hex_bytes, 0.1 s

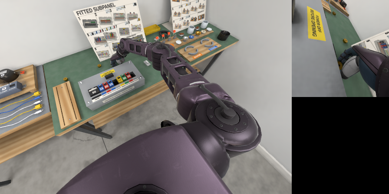R -203 517 521, 0 100 0, -97 0 23, 36, tips 13 15 105, 17 63 105, 3 64 105, -10 64 102, -24 65 92. Base. Camera 1381, 0 88 47, 100 0 0

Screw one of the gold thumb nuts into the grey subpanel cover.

8008008008008008008D7800800800800800800800800800800800800800800800800800800
